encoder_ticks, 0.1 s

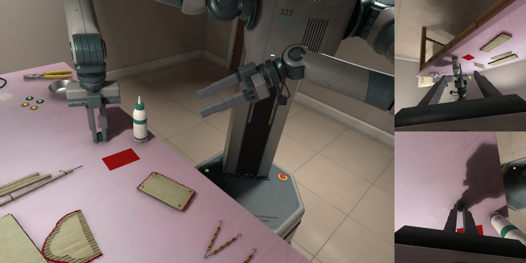R joints 22 101 -44 121 88 -66 5, 363 -570 777, 0 0 -100, -34 94 0, 15. L joints 82 4 -95 129 -148 50 -121, 350 -280 915, 8 -86 -50, 100 10 0, 84. Torso joints 596. Camera 1024 -308 1302, -81 2 -58, -3 100 9
2298,3202,1542,3420,3046,1300,2105,15,2978,2096,966,3519,360,2613,674,84,596

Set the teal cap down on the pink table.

2298,3201,1542,3420,3046,1300,2106,34,2980,2100,968,3524,362,2613,674,84,596
